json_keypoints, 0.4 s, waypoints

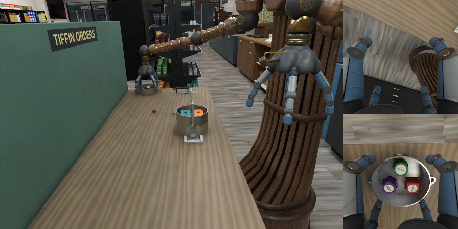R 665 -703 49, 0 0 -100, -49 87 0, 180, tips 0 -100 179, 99 0 179, 0 100 179, -100 0 179. L 377 537 279, 0 0 -100, 79 -61 0, 195, tips 0 110 179, 110 0 179, 0 -110 179, -110 0 179. Base. Camera 863 1109 537, -19 -91 -38, -97 23 -5
{"right": {"points": [665.4, -703.5, 169.2, 714.4, -790.6, 49.1, 616.5, -616.0, 49.4], "thumb": [0.0, -99.9, 179.1], "index": [99.0, -0.4, 178.9], "middle": [0.3, 99.9, 179.2], "ring": [-100.1, 0.0, 179.2]}, "left": {"points": [377.3, 537.3, 398.7, 462.7, 471.9, 278.6, 291.6, 602.7, 278.8], "thumb": [0.0, 109.7, 178.8], "index": [109.8, 0.0, 178.8], "middle": [0.0, -109.8, 178.8], "ring": [-109.8, 0.0, 178.8]}, "base": [0.0, 0.0, 0.000]}

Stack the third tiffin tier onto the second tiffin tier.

{"right": {"points": [664.8, -703.6, 167.2, 710.7, -785.4, 47.4, 619.3, -622.0, 47.1], "thumb": [0.0, -93.4, 179.1], "index": [90.0, -0.4, 178.8], "middle": [0.3, 92.5, 179.2], "ring": [-92.7, 0.0, 179.3]}, "left": {"points": [377.4, 537.4, 398.4, 462.7, 471.8, 278.3, 291.6, 602.7, 278.6]}, "base": [-0.1, 0.0, 0.000]}
